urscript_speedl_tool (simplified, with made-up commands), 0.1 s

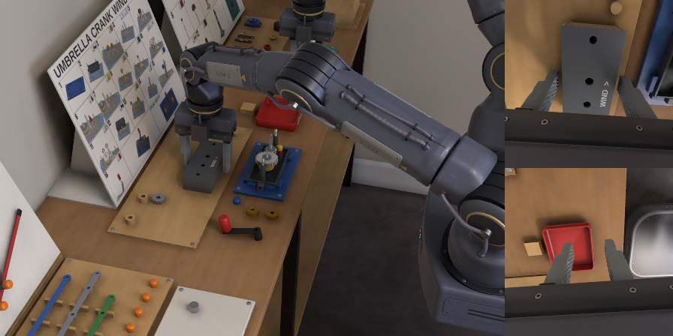R 128 901 1604, 0 100 0, 97 0 -26, 38. L -77 983 1353, 0 100 0, 97 0 -26, 72. Base. Camera 1010, 1 59 81, 100 -1 0

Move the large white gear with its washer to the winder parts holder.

right: speedl(in_tool([0.000, 0.000, 0.000, 0.00, 0.00, 0.00]), a=5)
right: rq_move(168)
left: speedl(in_tool([0.000, 0.000, -0.051, 0.00, 0.00, 0.00]), a=5)
left: rq_move(87)
set_base([0.000, 0.000, 0.00])
